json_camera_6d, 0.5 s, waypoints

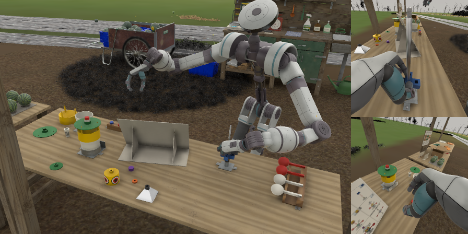R -260 -187 2021, -3 100 8, -100 -4 6, 50, tips 21 23 153, 30 93 154, 6 93 154. L 305 214 1798, 3 52 85, 100 5 -7, 8, tips 24 -38 132, 26 -76 135, 9 -56 78. Base. Camera 1085, 1 -89 -45
{"right": {"position": [-0.260, -0.187, 2.021], "rotation": [-0.064, 0.081, -0.995, -0.997, -0.038, 0.062], "gripper": 0.050, "thumb": [0.021, 0.023, 0.153], "index": [0.030, 0.093, 0.154], "middle": [0.006, 0.093, 0.154]}, "left": {"position": [0.305, 0.214, 1.798], "rotation": [0.079, -0.851, 0.519, 0.996, 0.051, -0.068], "gripper": 0.008, "thumb": [0.024, -0.038, 0.132], "index": [0.026, -0.076, 0.135], "middle": [0.009, -0.056, 0.078]}, "base": [0.000, 0.000, 0.000]}

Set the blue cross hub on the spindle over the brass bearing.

{"right": {"position": [-0.260, -0.187, 2.021], "rotation": [-0.064, 0.082, -0.995, -0.997, -0.038, 0.062], "gripper": 0.050, "thumb": [0.021, 0.023, 0.153], "index": [0.030, 0.094, 0.154], "middle": [0.006, 0.094, 0.154]}, "left": {"position": [0.305, 0.215, 1.798], "rotation": [0.086, -0.850, 0.520, 0.996, 0.055, -0.075], "gripper": 0.010, "thumb": [0.024, -0.036, 0.133], "index": [0.026, -0.077, 0.135], "middle": [0.009, -0.056, 0.078]}, "base": [0.000, 0.000, 0.000]}
